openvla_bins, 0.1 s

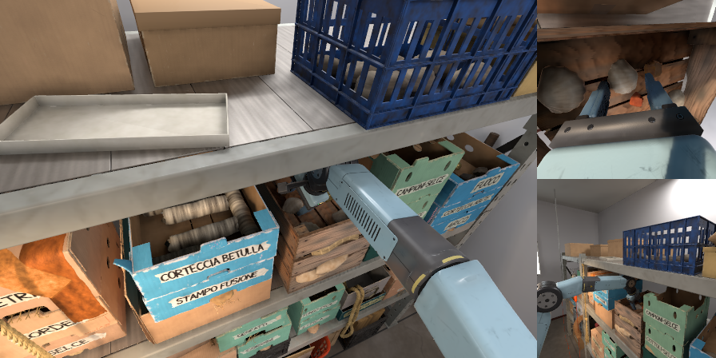R 81 63 794, -27 41 87, -43 -86 27, 62. Camera 1836, 4 -75 -66

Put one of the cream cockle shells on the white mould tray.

126 129 130 115 132 122 168
